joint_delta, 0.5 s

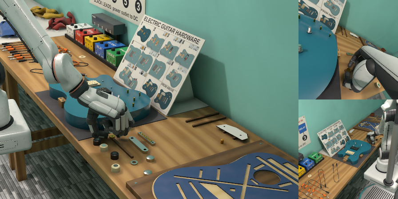R joints 53 -5 142 72 22 -104, 404 -298 804, 8 -4 -100, 91 -41 9, 9, tips 24 45 155, 25 88 157, 9 62 105, -14 57 94, -30 56 84. Torso joints 381. Base. Camera -66 -1515 1520, 40 82 -41, 90 -43 2

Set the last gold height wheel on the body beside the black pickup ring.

R502495497476504522493t500505500i500495500m500500500r500500500l500500500 B500500500
